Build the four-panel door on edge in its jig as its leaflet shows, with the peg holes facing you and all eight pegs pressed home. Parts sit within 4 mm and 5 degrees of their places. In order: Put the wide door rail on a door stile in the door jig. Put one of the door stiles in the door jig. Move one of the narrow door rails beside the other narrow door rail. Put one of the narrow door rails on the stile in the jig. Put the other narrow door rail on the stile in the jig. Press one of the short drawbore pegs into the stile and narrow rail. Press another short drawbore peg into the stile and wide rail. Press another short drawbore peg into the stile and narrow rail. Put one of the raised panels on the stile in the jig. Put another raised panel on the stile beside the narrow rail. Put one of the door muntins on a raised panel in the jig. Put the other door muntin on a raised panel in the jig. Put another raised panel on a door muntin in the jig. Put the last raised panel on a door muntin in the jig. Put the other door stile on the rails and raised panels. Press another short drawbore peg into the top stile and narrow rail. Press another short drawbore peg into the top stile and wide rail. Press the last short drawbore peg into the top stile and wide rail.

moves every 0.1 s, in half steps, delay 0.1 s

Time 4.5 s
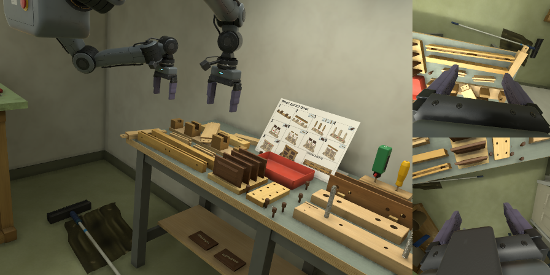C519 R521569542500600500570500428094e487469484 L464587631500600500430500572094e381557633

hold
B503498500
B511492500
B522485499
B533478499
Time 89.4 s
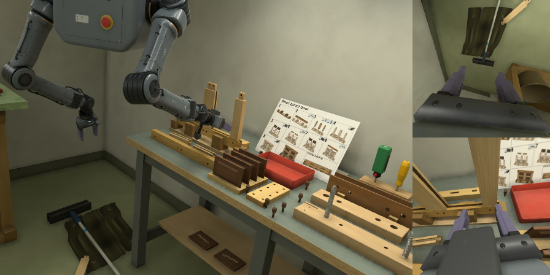C519 R533616630556550566577497437058e457555523 L369670682499597526423516438066e327575600

R471528494469492518500 L531568424472514502500
R471526494467492517500 L530566423472512502500
R472526492467494514500 L525556434475510502500
R471526494467492514500 L520544449480510501500
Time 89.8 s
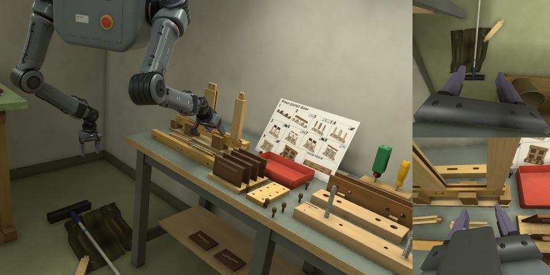C519 R527622629545571554582492443058e462556523 L375685665498600505417501444066e335578602

R471528494467492514500 L511524472
R474526493467492511500 L504506493497502500500
R471524494465492510500 L498500499
R472524492465492510500
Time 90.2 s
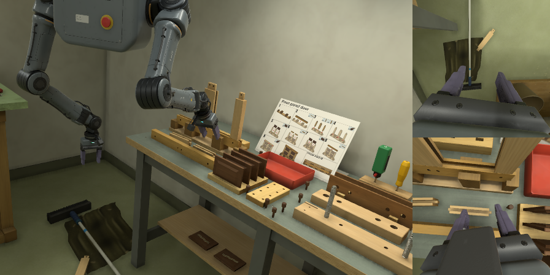C519 R520628627535586536586486451058e467560527 L377690659497600499415497447066e337579603

R478520492471494506500
R484516494478496505500
R490508497487498502500
R497502500496500502500
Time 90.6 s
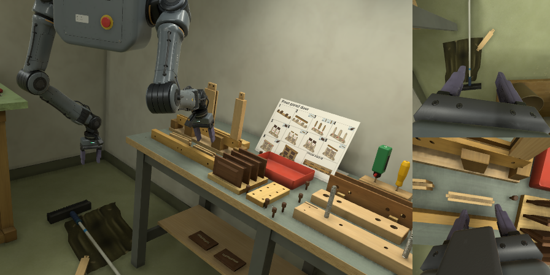C519 R516632626529594520589481457058e474563530 L377690659498600499415497447066e337579602

hold
hold
R500500500 B500500499
B496502492
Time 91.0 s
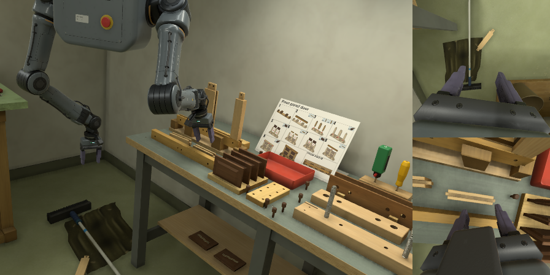C519 R516632626529594519589482457058e473564530 L377690659498600499415497447066e337579603

B490506479
B483510464
B477514451
B472518441
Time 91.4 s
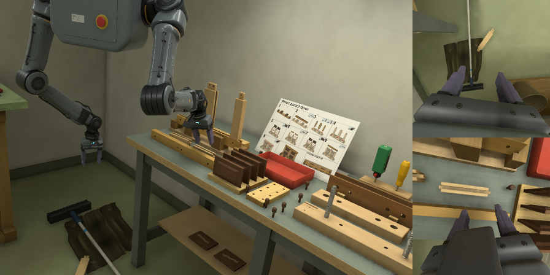C519 R514632613530594517585482450058e461564519 L378690658497600499411497454066e333579605

B469520434
B467521431
B467521430
B469520433
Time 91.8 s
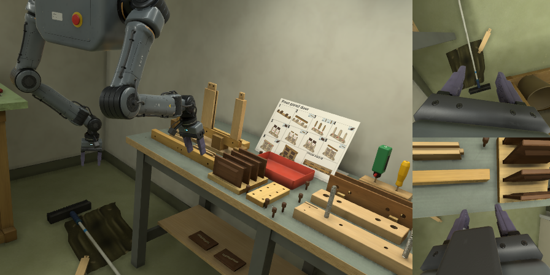C519 R503632581533594510573482434058e431564500 L379690653497600500404497473066e324579610

B472518439
B476515449
B482511461
B489507475
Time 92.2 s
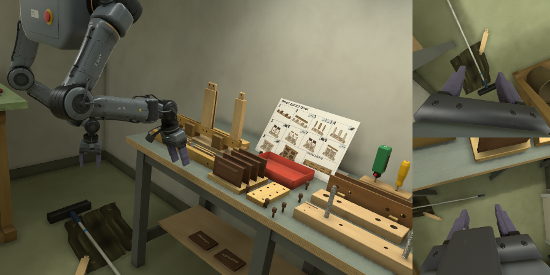C519 R488632556534594504560482422058e406564490 L379690648497600500400497491066e318579616

B495503489
hold
hold
hold
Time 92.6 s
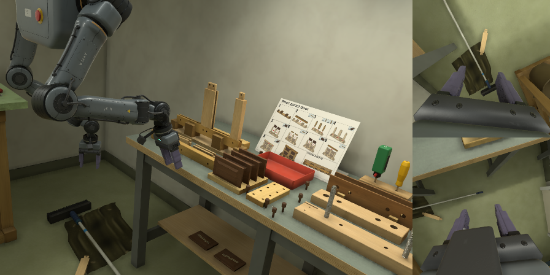C519 R486632552534594503558482420058e403564488 L380690648497600500400497494066e317579617

hold
hold
hold
hold
R500506500 L500506500
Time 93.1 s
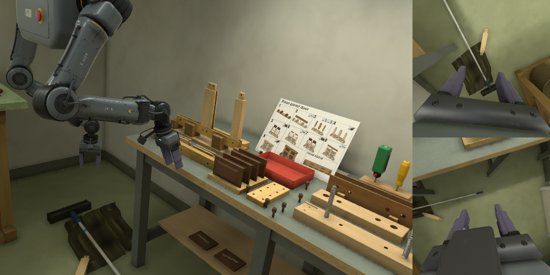C519 R486632552534594503558482420058e403564488 L380690648497600500400497494066e317579616

R500512500e500512500 L500512500e500512500
R500518500e500522500 L500518500e498522500
R500524500e498528500 L500524500e498528500
R500530500e500532500 L500530500e500532500
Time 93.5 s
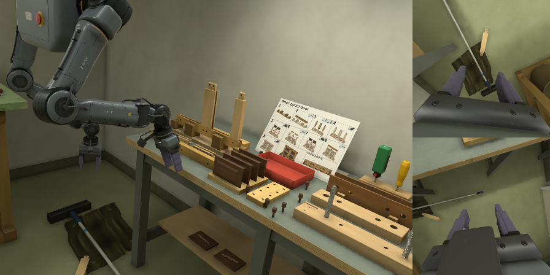C519 R486636552534594503558482420058e403568488 L380694647497600500400497494066e317583617

R500536500e500538500 L500536500e500538500
R500542500e500540500 L500542500e500540500
R500546500e502540500 L500546500e504542501
R500550500e502540500 L500550500e506542501
